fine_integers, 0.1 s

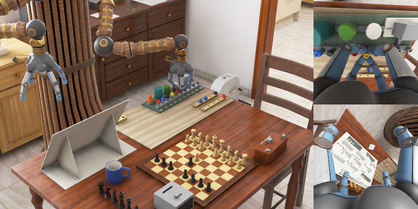R 450 -499 1089, 0 0 -100, 0 100 0, 195, tips 0 -110 179, 109 0 179, 0 109 179, -109 0 179. L 551 317 825, 0 3 -100, -73 69 2, 14, tips 0 18 175, 15 6 173, -5 -16 174, -16 -6 175. Base. Camera 2087 -1455 2042, -61 62 -49, 72 70 -1
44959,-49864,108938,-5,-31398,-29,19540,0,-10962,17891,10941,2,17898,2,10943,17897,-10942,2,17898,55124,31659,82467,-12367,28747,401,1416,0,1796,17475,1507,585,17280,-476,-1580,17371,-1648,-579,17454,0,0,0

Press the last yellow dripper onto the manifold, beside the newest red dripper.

45021,-49834,108924,-3,-31403,-10,19540,0,-10955,17894,10935,2,17900,2,10935,17900,-10935,2,17900,55055,31708,81548,-12368,28750,422,0,100,796,16876,-232,-8,16168,-337,126,16294,267,-246,16260,-1,0,-1
